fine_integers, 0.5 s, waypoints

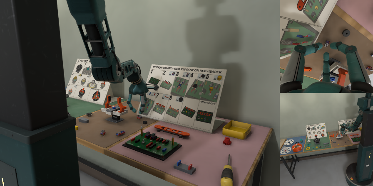R 560 128 50, 3 1 -100, -100 8 -3, 26, tips 0 -22 152, 18 10 152, -19 11 152. Base. Camera -369 -470 414, 82 52 -24, 53 -85 -2
56015,12792,4973,-21130,22864,-243,2612,0,-2160,15195,1808,1044,15202,-1871,1080,15175,0,0,0

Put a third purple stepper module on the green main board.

56062,13012,2441,-21302,23036,-91,1422,0,-1790,15107,1256,785,15028,-1406,814,15000,9,0,-2
